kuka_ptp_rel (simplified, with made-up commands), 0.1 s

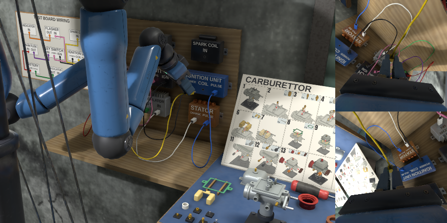R joints -6 -3 140 -19 -100 30, 472 -242 275, 60 -25 -76, 51 85 12, 12. L joints -50 2 120 -28 -91 76, 440 -54 206, 65 -4 -76, -42 81 -40, 12. Torso joints 737. Base. Camera -676 -776 677, 83 44 -36, 47 -88 2

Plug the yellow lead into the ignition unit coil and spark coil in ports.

R: PTP_REL {A1 1.91, A2 1.71, A3 0.58, A4 4.03, A5 -1.20, A6 -3.71}
R: GRIP(0.0)
L: PTP_REL {A1 -0.28, A2 2.21, A3 -2.37, A4 1.40, A5 2.36, A6 -1.87}
L: GRIP(0.0)
